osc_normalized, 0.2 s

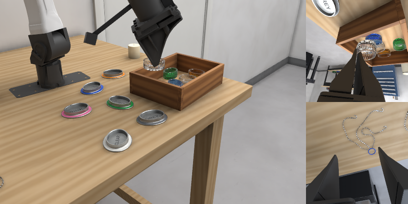R 398 -295 115, -5 2 -100, -1 100 2, 75. L 313 438 101, 26 41 -87, -84 55 1, 3. Camera 794 31 321, -68 57 -45, 64 77 1

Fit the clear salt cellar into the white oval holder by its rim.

[0.000, 0.000, 0.000, 0.000, 0.000, 0.000, -1.00, 0.036, -0.091, -0.002, 0.001, -0.002, -0.223, 1.00]
